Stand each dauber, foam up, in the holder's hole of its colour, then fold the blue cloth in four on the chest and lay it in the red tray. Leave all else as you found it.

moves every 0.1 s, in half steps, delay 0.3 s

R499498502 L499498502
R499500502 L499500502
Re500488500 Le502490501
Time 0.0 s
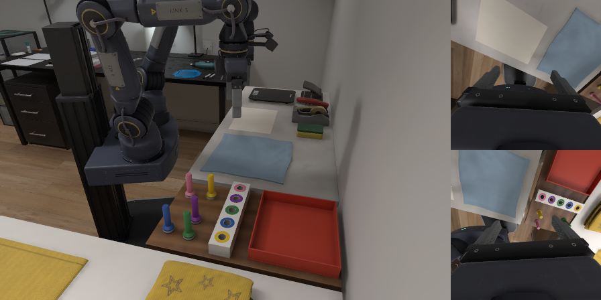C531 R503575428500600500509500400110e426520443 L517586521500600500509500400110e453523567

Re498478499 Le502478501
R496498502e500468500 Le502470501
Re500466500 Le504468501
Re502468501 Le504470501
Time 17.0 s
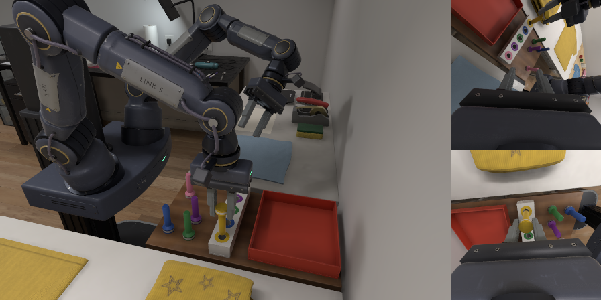C531 R495611366500600500404500528027e427517384 L513590423454570446426436479044e491535514

R499510502
R499510502
R499510502
R497510500
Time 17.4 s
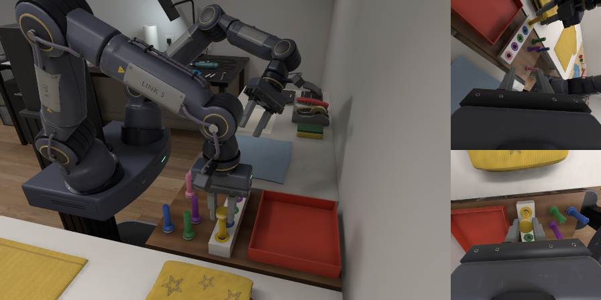C531 R495613367500600500404500528027e428518384 L513590423454570446426436479044e491535514

R497510500
R499510502
R499510502
R499510502
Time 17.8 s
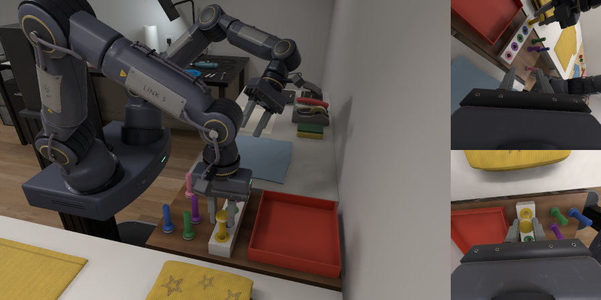C531 R495616366500600500404500528027e429518384 L513590423454570446426436479044e491535514

R499510502
R499510502
R497510500
R497510500
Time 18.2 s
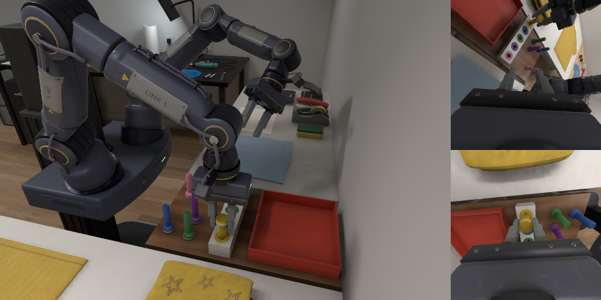C531 R495618367500600500404500528027e430519384 L513590423454570446426436479044e491535514

R499510502
R499498502
hold
hold
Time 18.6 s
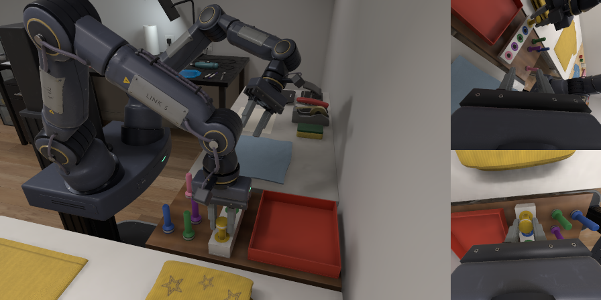C531 R495620367500600500404500528027e431519383 L513590423454570446426436479044e491535514

hold
hold
hold
R499498502500500500524
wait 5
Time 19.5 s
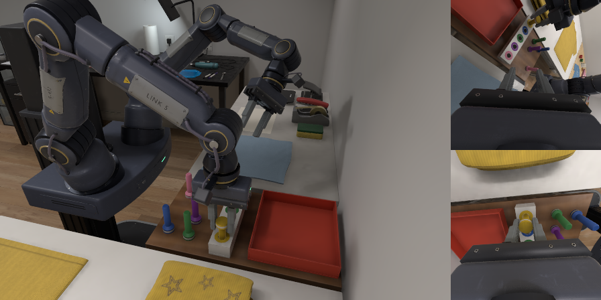C531 R495620367500600500404500528027e431519383 L513590423454570446426436479044e491535514

hold
hold
R497494500 L494500498
R497472500 L474504481505500496500
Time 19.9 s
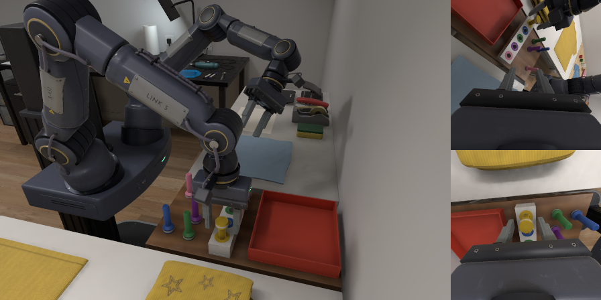C531 R495619367500600500404500528051e431519383 L513590423454570446426436479044e491535514

R496448499 L450508460509500491500
R489430495505500496500 L430512443516500484500
R479426488510500493500 L424516438524500480500
R471434479518500486500 L422516434526500477500
R464444475525500479500 L422518434527500475500
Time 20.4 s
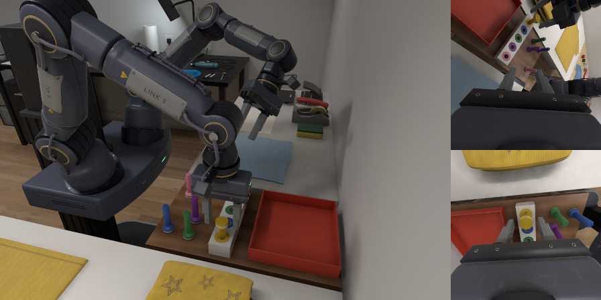C531 R495612366500600500404500528051e426517384 L506592417457575449424440476044e487532509

R458458470527500475500 L422516437527500475500
R454466468527500475500 L422516437527500475500
R451470465527500475500 L424514438526500477500
R450472467529500476500 L424516438526500477500
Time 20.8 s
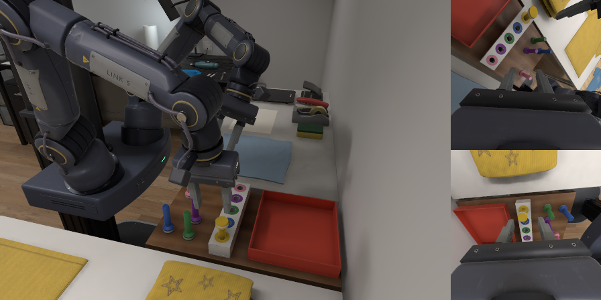C531 R488599362513598515404508528051e412514382 L490595403470589466415459467044e478526492

R450472467529500476500 L427520441525500476500
R449470464527500475500 L430526443523500477500
R448470463529500474500 L442538454521500481500
R449470464527498475500 L460550469519500484500
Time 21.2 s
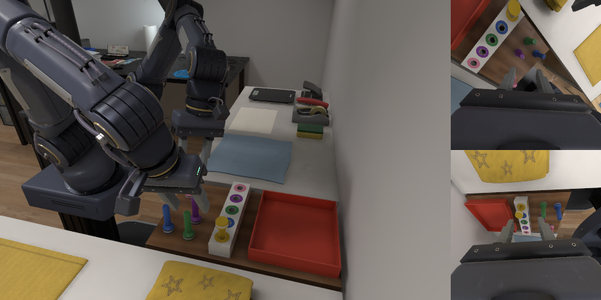C531 R477593353531588536407520532051e404513380 L472600388488598486410484460044e465527472

R448472466527498475500 L477554484
R452472468525500479500 L489550495502500497500
R470482481516500487500 L496530502
R489492495506500495500
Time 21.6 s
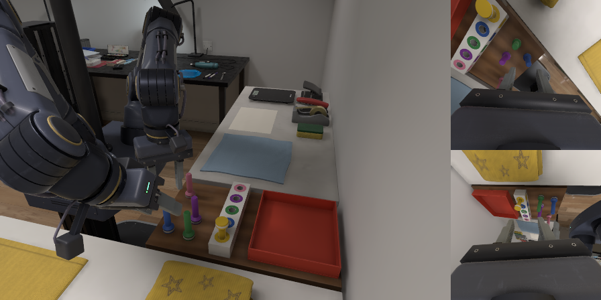C531 R466587345546571553412530536051e402515377 L463609380500600500409500459044e455534457

L499500502500500500500
hold
hold
hold
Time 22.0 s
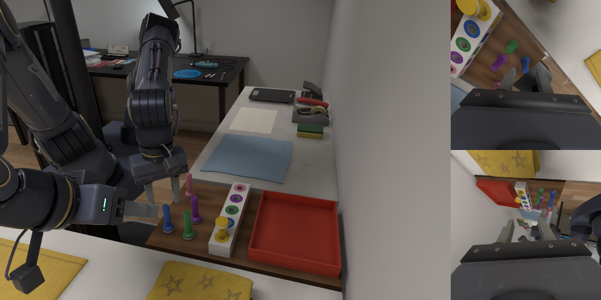C531 R463584342551564558414533539051e402517374 L463613380500600499409500459044e456535456

L499498504
R499500504
hold
hold
hold
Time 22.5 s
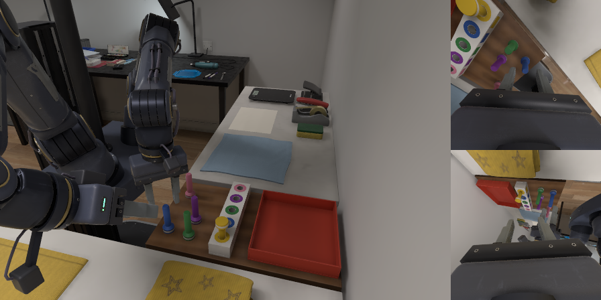C531 R463585342550564558414533539051e402517374 L463613380500600500409500459044e456535456

L498510503
L498524503
L498532503
R500498503 L499532504
L499528504
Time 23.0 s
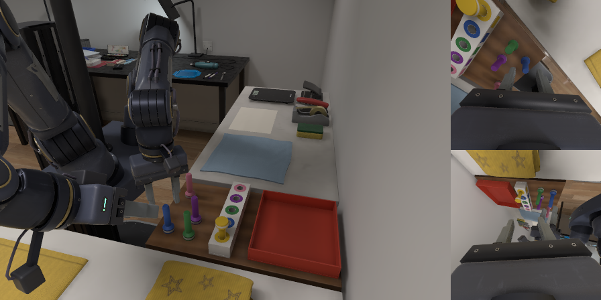C531 R463585342550564558414533539051e402517374 L462616380500600500409500459044e456536456

L498522503
L497512500
hold
hold
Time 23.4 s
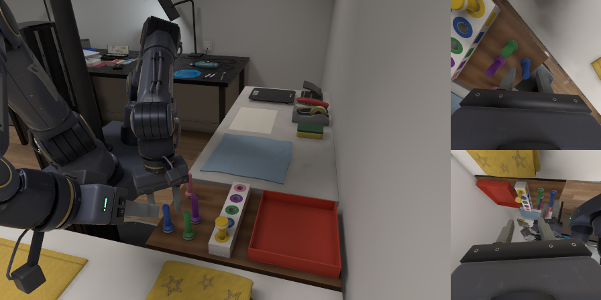C531 R463585342550564558414533539051e402517374 L463622381500600500409500459044e457537455

L498498503500500500460
L498498503500500500460
L499498502500500500460
L500498503500500500466
hold
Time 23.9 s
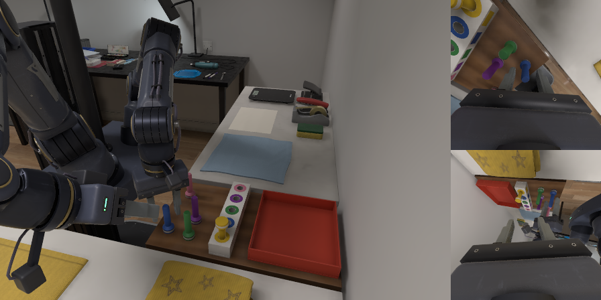C531 R463585342550564558414533539051e402517374 L462623381500600500409500459034e456537455

hold
L499494502
L499472502
L497446500
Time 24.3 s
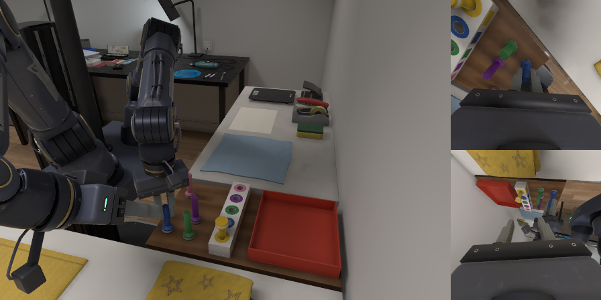C531 R463585342550564558414533539051e402517374 L463623381500600500409500459015e457537455

L497428500496500502500
L497424500490500507500
L499428502482500514500
L499440502475500521500
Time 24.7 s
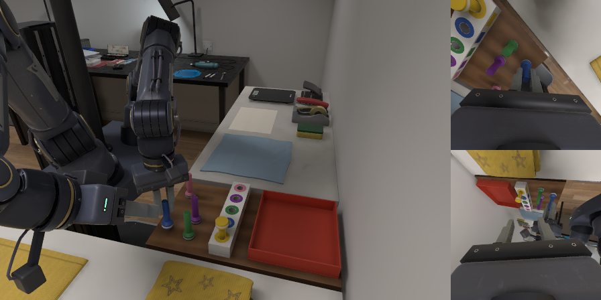C531 R463585342550564558414533539051e402517374 L462614381499600499409499459015e456535457

L507448505473500525500
L513450509470500525500
L520456517470500525500
L525464523470500525500
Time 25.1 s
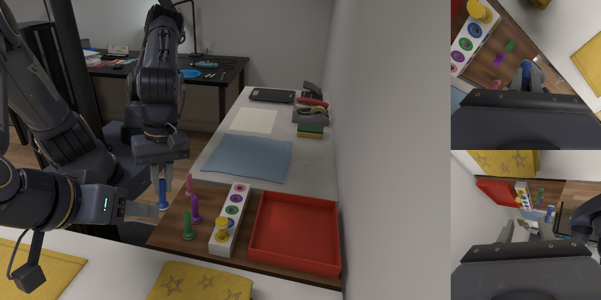C531 R463585342550564558414533539051e402517374 L463600381486598483410480461015e462529467

L530474526471500526500
R501498506 L535480527471500526500
R510496524506500495500 L536484528471500526500
R520494548513500489500 L537484531471500526500
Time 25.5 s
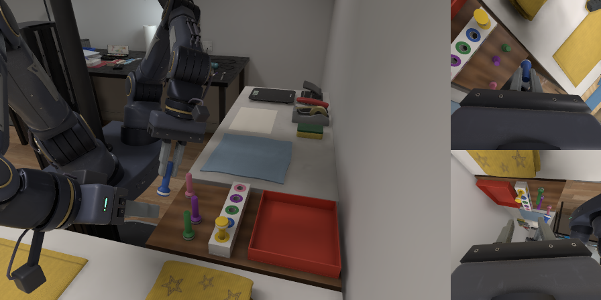C531 R463585342550564558414533539051e402517374 L468593384469588463416457467015e472526482

R530492568518500486500 L537484531471500524500
R538490578521500481500 L535484530471500524500
R544490590525500479500 L535484530470500525500
R544490593525500479500 L535482530473502525500
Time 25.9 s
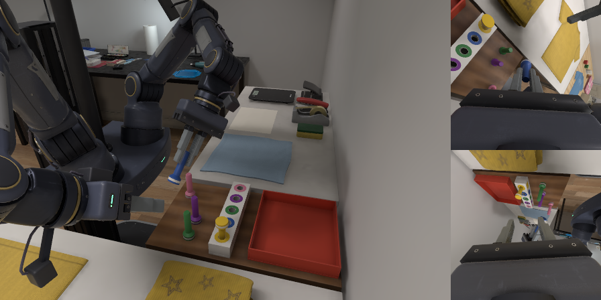C531 R467584351554556562416535542051e401516376 L476590390454571447426436479015e484531496

R546490597526500477500 L538482532473500525500
R546490597527500475500 L538482532471500526500e549562552
R544490590526500477500 L538482532470500525500
R540490585522500479500 L538482532470500525500
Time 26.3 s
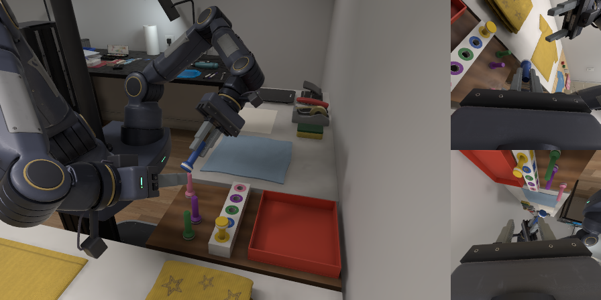C531 R477582370562535571422540548051e401515377 L484586396443550434439421493015e494540507

R534492573520500482500 L537482531471500524500
R528492564519500484500 L538480532471500524500
R523494553515500486500 L540480533471500526500
R519494546513500489500 L538482532473500525500
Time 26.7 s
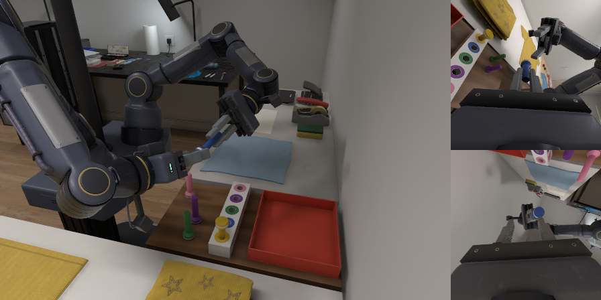C531 R485581386565515575428542555051e405516375 L492583402437527427452413509015e502553517

R510496527 L522488521482502514500
hold
L497498500500500500500
hold
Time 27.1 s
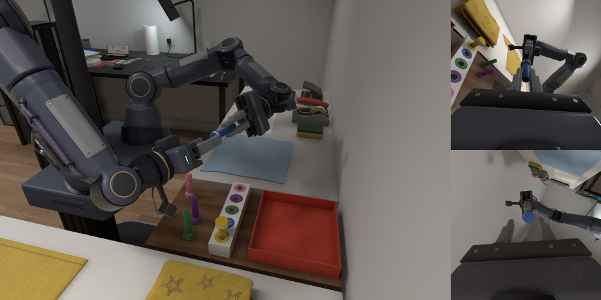C531 R490580396565501576431542559051e408518373 L500580408435501424468409527015e506565523

hold
hold
hold
L499498504
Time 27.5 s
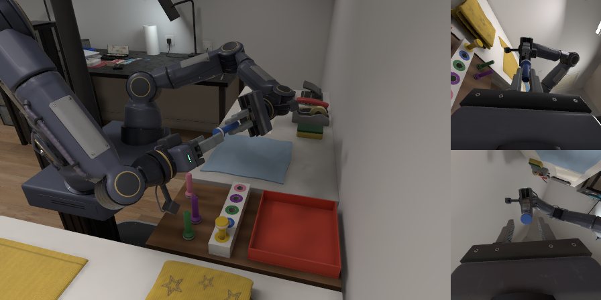C531 R490580396565501576431542559051e408518373 L500580408435500424468409528015e506565523

hold
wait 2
R506496512
R514496522
R519496528
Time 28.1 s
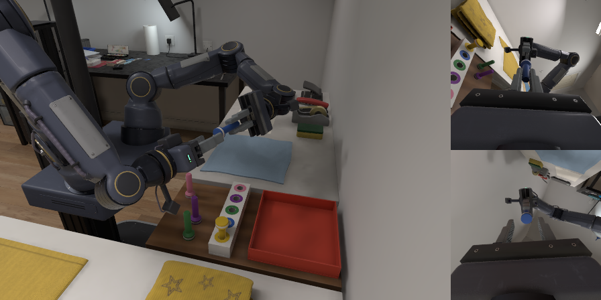C531 R490580396566501576431542559051e408518373 L500580409435500424468409528015e506565523

R520498527
R519498526
R515498520
R508498513
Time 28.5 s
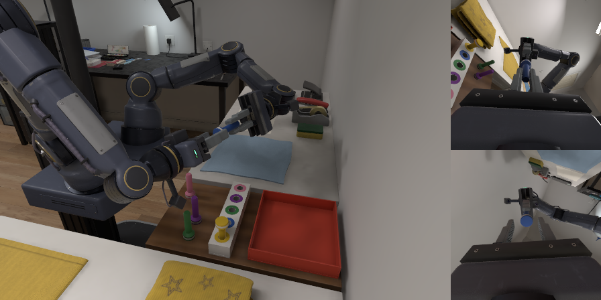C531 R495579402565501576431542559051e410518373 L500580409435500424468409528015e506565523

hold
hold
R497498500501500498460
R497498500501500498460
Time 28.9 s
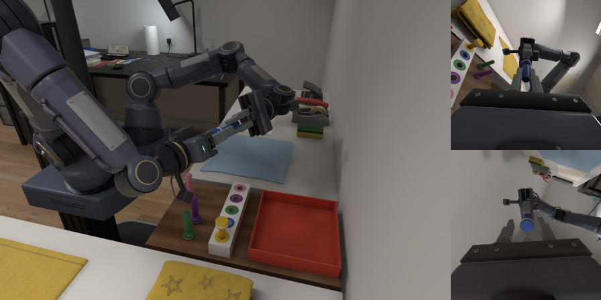C531 R496579404565501576431542559051e411518373 L500580409435500424468409528015e506565523

R499500502500500500460
hold
R499498502
R497498500500500500460
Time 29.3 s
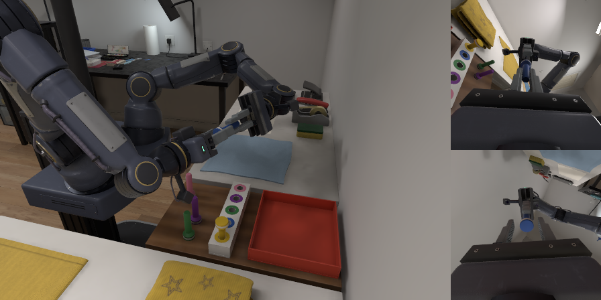C531 R496579404565500576431542559051e411518373 L500580409435500424468409528015e506565523

hold
hold
L497500500500500500529
hold
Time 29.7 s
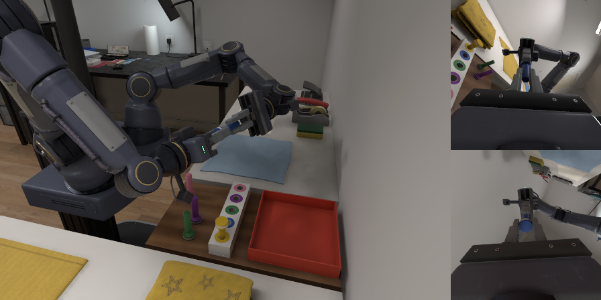C531 R496580404565500576431542559026e411518373 L500579408435500424468409528015e506565523

hold
L498500503
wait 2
R497498500 L500498503
R488500489495500504500 L510498514
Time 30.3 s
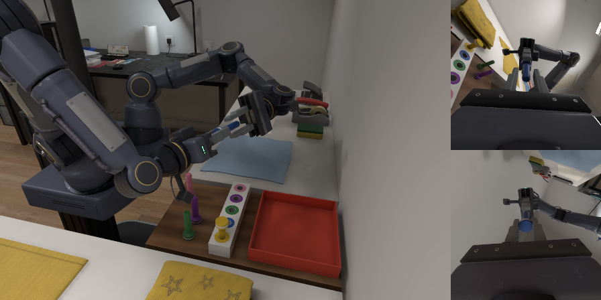C531 R496579404565500576431542559026e411518373 L500580409435500424469409527044e506565523

R479502478489500509500 L519498526501500498500
R480506473481500516500 L522500531503500495500
R484508474475500521500 L520504527510500490500
R490510473471500524500 L515506520516500487500
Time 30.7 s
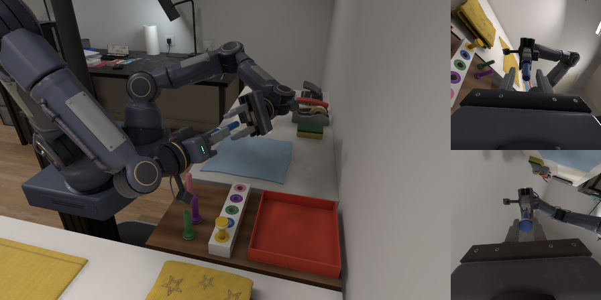C531 R495580402565503576431542558026e409517375 L502580410435500424468409527044e506565524

R494512474471500524500 L511506515519500484500
R501514471470500525500 L510508514521500481500
R504514473471500526500 L510508514521500481500
R509512474471500526500 L510508514523500482500
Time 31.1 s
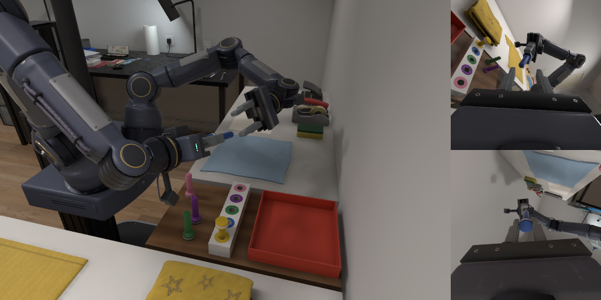C531 R492582396563527573424541551026e403513380 L506581415435511425462410520044e504559525

R512512476471500524500 L508508513523502482500
R513514478471500524500 L510510514521502481500
R515514479471500524500 L510510514521500481500
R515516479471500524500 L510512514521500481500
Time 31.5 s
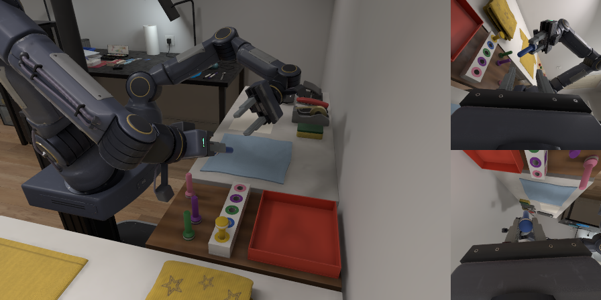C531 R494585389554555563416535542026e402512382 L509583418438534429448414504044e500551523

R514518480471500524500 L510512514521500481500
R511520481473500525500 L510514514521500481500
R508522481473500525500 L508514513521500481500
R506524485471500524500 L506516512521500481500
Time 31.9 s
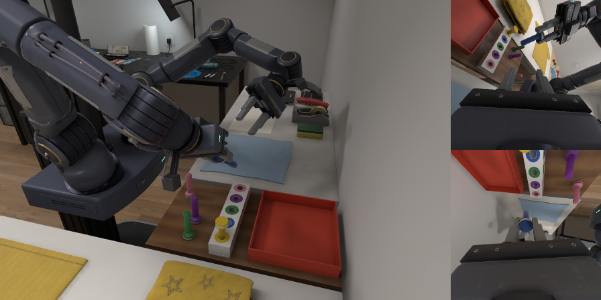C531 R497588385544573552411529536026e406512382 L511586421443550435438422493044e497544521

R505526486470500525500 L505516511520500482500
R502528487471500524500 L503510507513500489500
R499528487471500524500
R497528490470500525500
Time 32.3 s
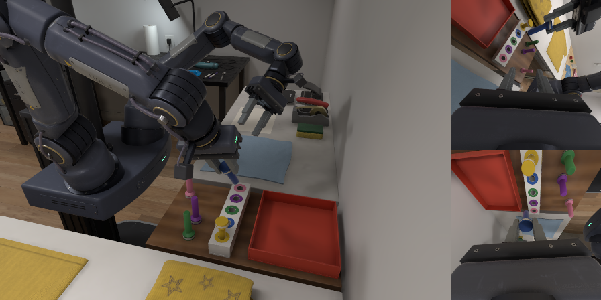C531 R499594381528590533406518530026e413513383 L513589423453568445427434481044e494539518

R496528492471500524500
R495528494471500524500
R493528493474500523500
R495534497482500514500 L499498502
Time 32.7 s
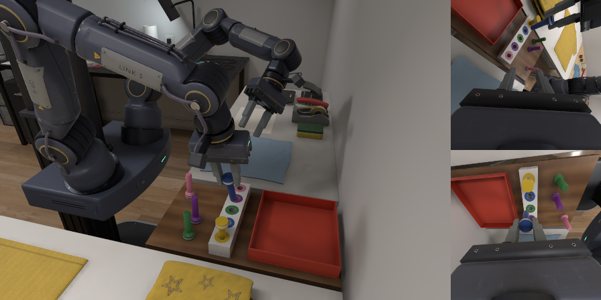C531 R499600378513598515404508528026e421514386 L513590423454570446426436479044e493538517

R496540499
R496528502
R497508500
hold
